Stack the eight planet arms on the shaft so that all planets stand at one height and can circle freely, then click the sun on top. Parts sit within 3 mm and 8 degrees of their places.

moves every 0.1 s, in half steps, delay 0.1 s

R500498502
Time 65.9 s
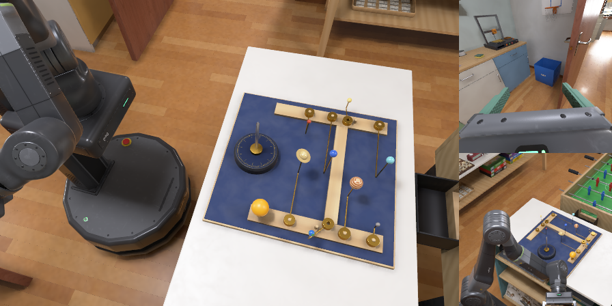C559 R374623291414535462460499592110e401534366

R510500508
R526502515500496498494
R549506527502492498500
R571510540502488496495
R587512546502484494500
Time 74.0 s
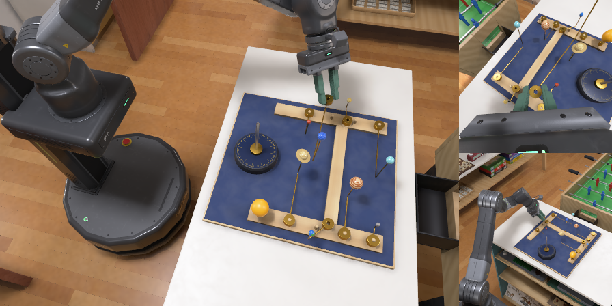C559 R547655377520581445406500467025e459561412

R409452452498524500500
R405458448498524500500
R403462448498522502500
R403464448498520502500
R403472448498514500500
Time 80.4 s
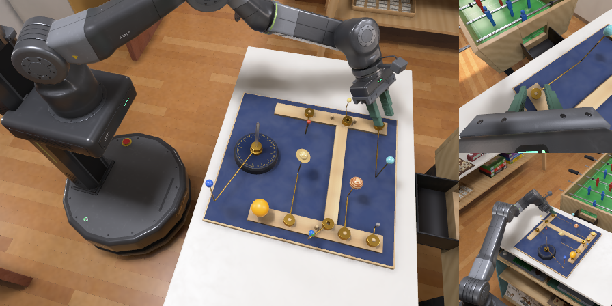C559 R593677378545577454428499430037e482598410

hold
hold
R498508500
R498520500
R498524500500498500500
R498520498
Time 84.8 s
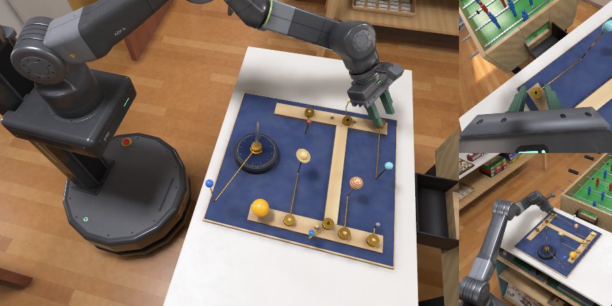C559 R592675377551578464429514431037e479590407

R498510500
R500520500498498500500
R502526500
R502524502
R500516502
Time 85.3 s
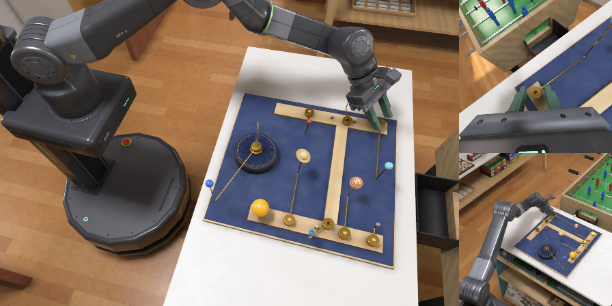C559 R593680378551578464430514430037e481594407

R498508500
R498504498
hold
hold
R498498500500500500463
hold
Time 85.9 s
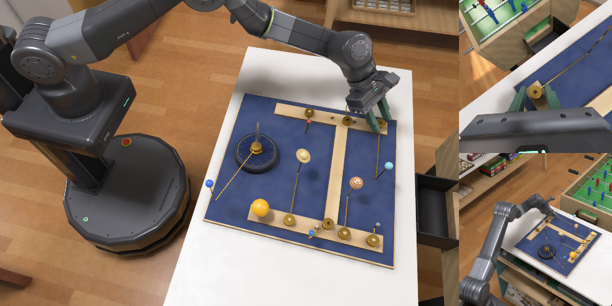C559 R593682378551578464430514430037e481595407

hold
hold
hold
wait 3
R496480498
R494460498500502500500
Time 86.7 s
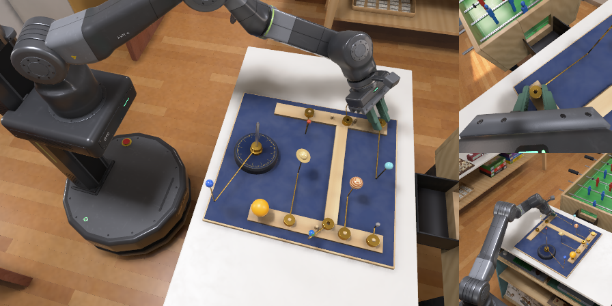C559 R593679378551578464430513430025e481594407

R478436495498504500500
R458428489498508500500
R432436482498512502500
R413450478496516502500
R403460476496518502500
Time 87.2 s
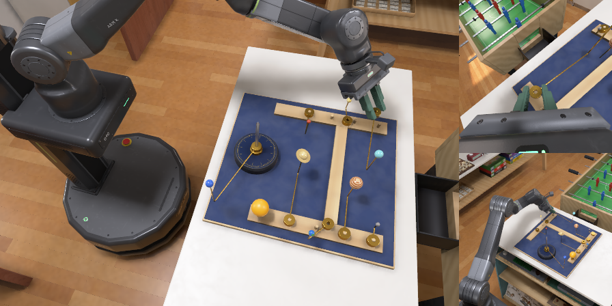C559 R579665374547578458424512436025e471576406

R399466474496518504500
R399470472496520504500
R399472472496520504500
R399472474496520506500
R399470474496522506500
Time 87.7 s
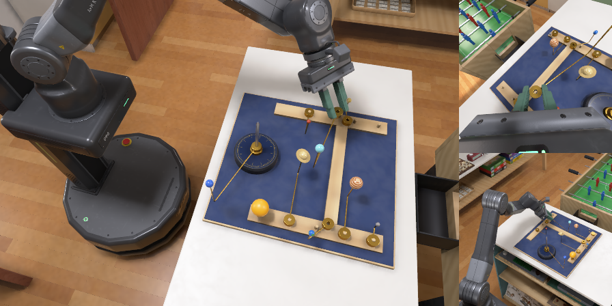C559 R549656367534578447412506452025e457558405

R399470474496522504500
R399470474496520504500
R399470474498518506500
R401472474498518506500
R403474476498518504500
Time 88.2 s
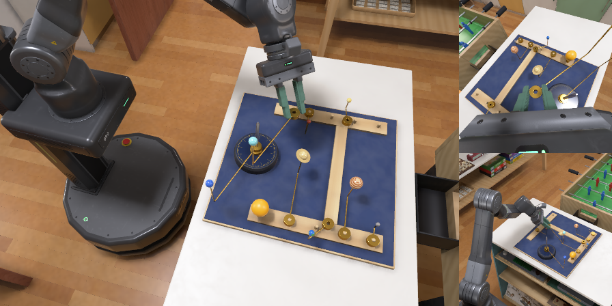C559 R525649361523577441406502467025e442546403

R409478478498514504500
R432490484498510502500
R458502489
R480508494
R492508498500500502500
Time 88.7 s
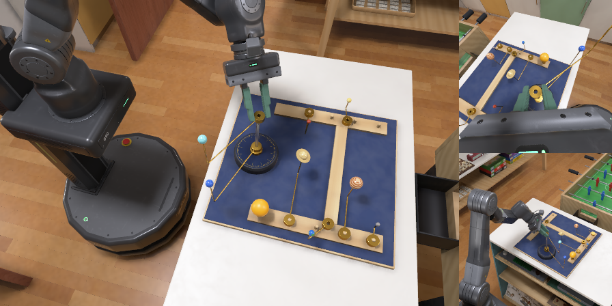C559 R509647357517577438403501474025e433540402

hold
hold
hold
R498500500
R500504500
R500510500
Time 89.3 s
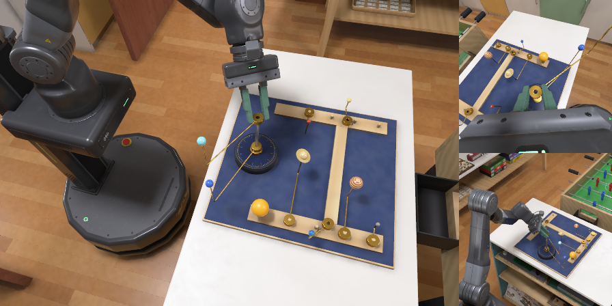C559 R510649357516577438403500474025e434541402

R498516500
R496520500
R498526500
R498540500
R498552500
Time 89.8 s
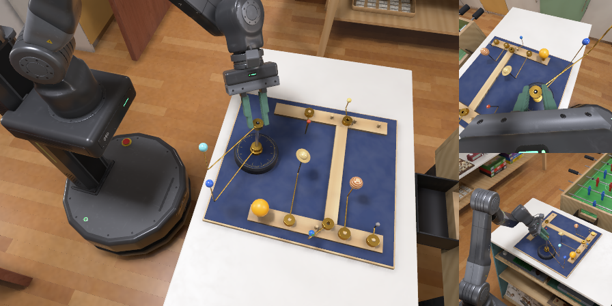C559 R510656357516577438403500474025e439544402

R498558500
R498558500
R498558500
R498556500
R498536500
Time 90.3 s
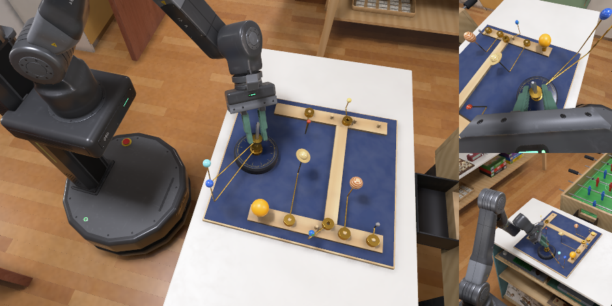C559 R510673357516577438403500474025e450552400

R498516500500500498512
hold
hold
hold
hold
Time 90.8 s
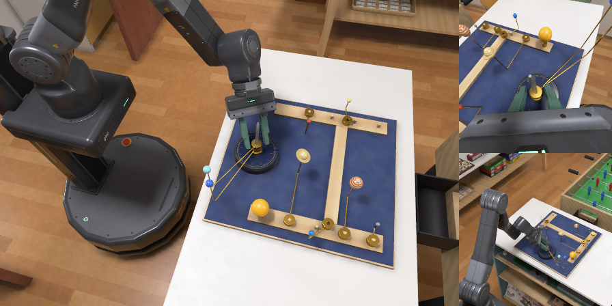C559 R510674357517577438403501474037e452553400

hold
R498482500
R498460498502502502500
R500434492504504502500
R504416484504504502500
R511414464506506502500
R521428444506508502500
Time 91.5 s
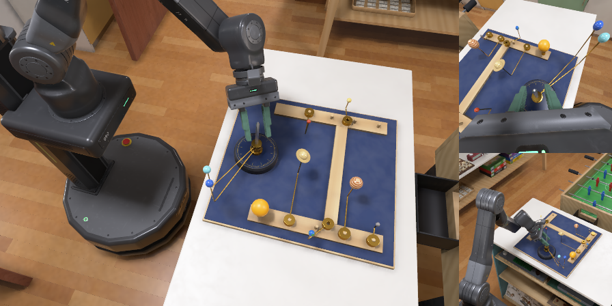C559 R510659355514579440403500477037e441545399

R528464423506508502500
R532502411508508502500
R534530409508508500500
R534544413506508500500
R530550415506506500500
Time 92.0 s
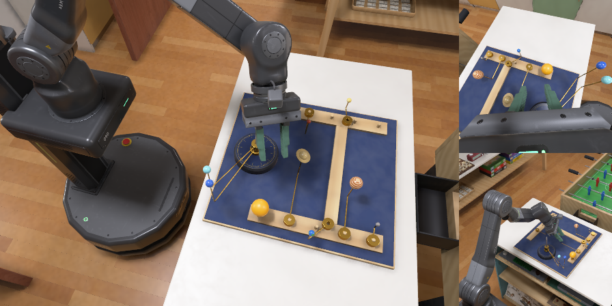C559 R520658330508584446401500485037e449552387

R530554417506506500500
R528558425506506500500
R523562437506506500500
R513554460
R506540482
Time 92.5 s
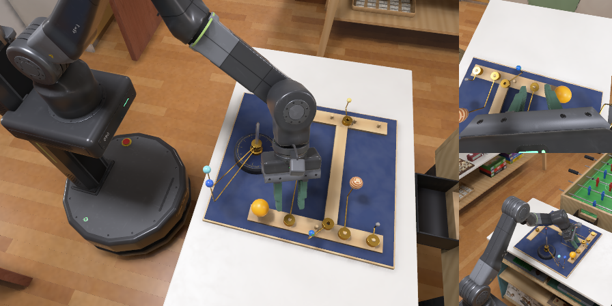C559 R527674311505587451400500490037e461567375

R502522496
R500510500500500500500
R498504502
hold
hold
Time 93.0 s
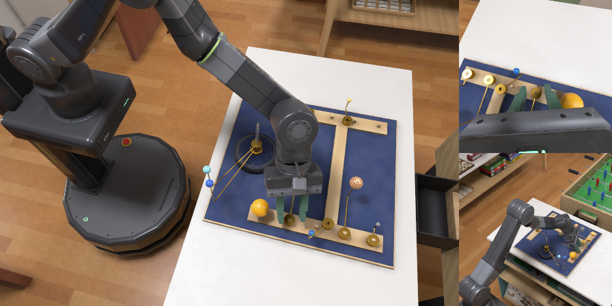C559 R527678311505587450400500490037e462569374

hold
hold
hold
R500498502
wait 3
R498510502
R498522502
R498524502
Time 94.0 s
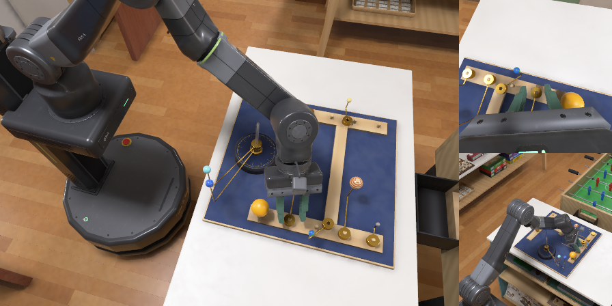C559 R528680311505587451400500490037e463570374

R498522502
R498516502
R498508500
R498502500
hold
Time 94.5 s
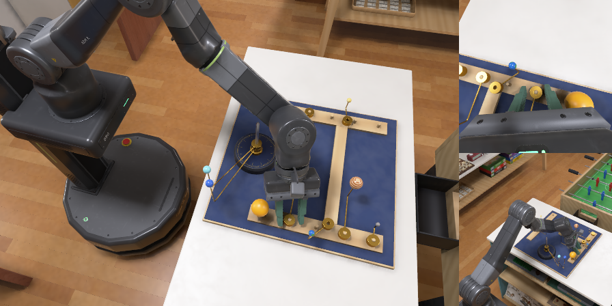C559 R527684311505587450400500490037e465573373

hold
R500498502500500500463
hold
hold
R498498500
hold
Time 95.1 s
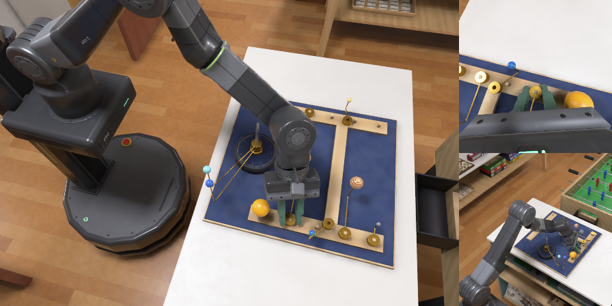C559 R528684311505587451400500490025e465573373

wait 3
R498478500
R498456502
R492430514500496500500
R487416530500492500500
R479414552500488500500
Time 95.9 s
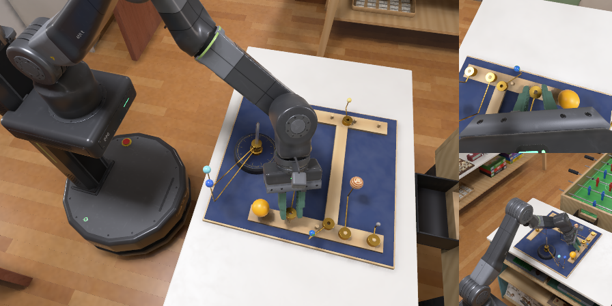C559 R526668316507587451401500486025e459564377

R472424571502484500500
R466438585502484500500
R464448591502484502500
R462452593502482502500
R462456593504482502500
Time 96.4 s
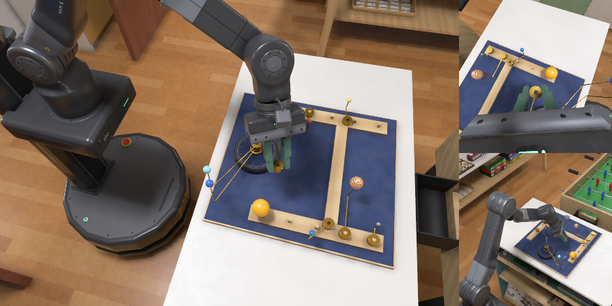C559 R517653340515587454405500470025e442546390

R462458593504484500500
R464464587502488500500
R474480567502492502500
R483496542502496502500
R492506518500498500500
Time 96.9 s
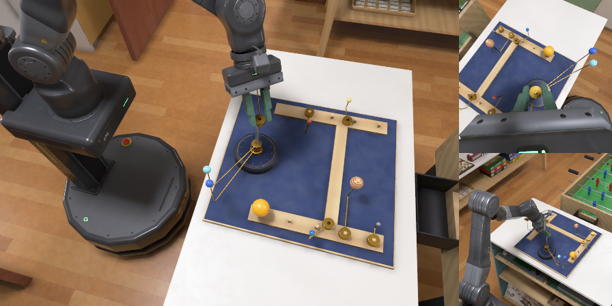C559 R510647358518588456408500462025e430539399

R496508506
hold
hold
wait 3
R498498498
hold
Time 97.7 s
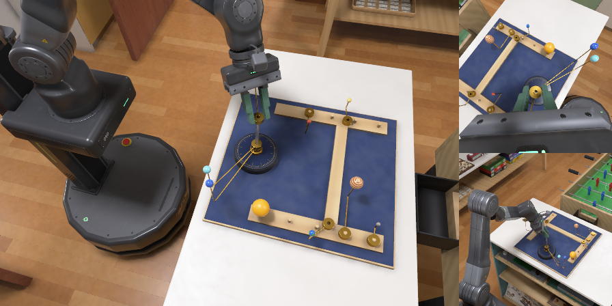C559 R510648358518588456408500461025e430539399

hold
hold
R498502500
R498504500
R496510500
R496514500
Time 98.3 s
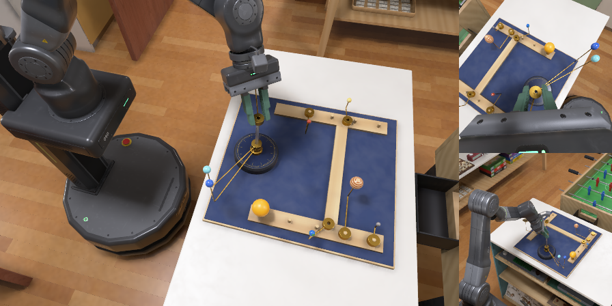C559 R510650358518588456408500461025e431539399

R498520500
R498526500
R498538500
R498546500
R498548500
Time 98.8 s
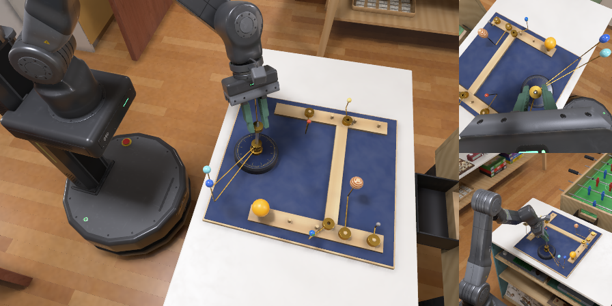C559 R510659357518588456408500461025e437543398

R498548500
R498550500
R498546500
R498530500
R498514500502500500512
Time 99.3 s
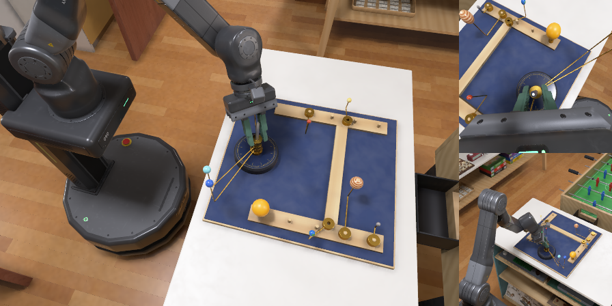C559 R510671357518588456408500461025e445548397

hold
R498500500500500500500
hold
hold
hold
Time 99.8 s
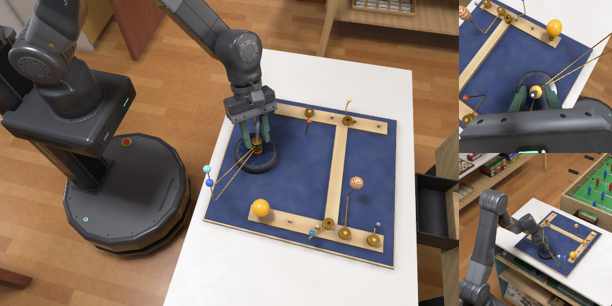C559 R510672357518588457408500461037e446548397

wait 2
R498480500
R498458500500498500500
R502432496498494498500
R508414490498492498500
R521408476498490498500
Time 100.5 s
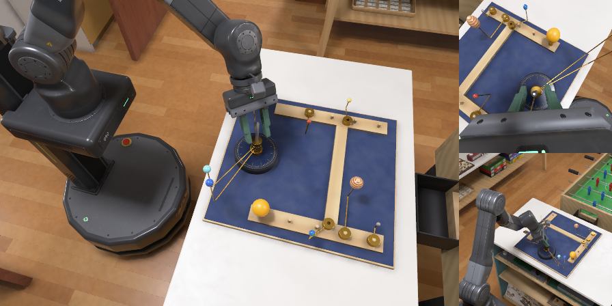C559 R511659356521588457409501458037e437542398

R535416461496488500500
R551442443496486500500
R562474431496484498500
R566506424496484496500
R566526426496484496500
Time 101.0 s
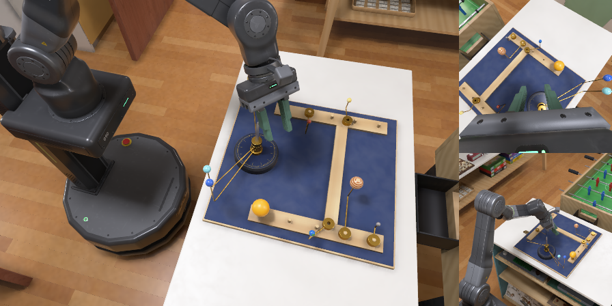C559 R525647340528586457416500446037e439544391

R562540431496484496500
R560548433496484496500
R560552433496484496500
R560554433496486496500
R559554435496486496500
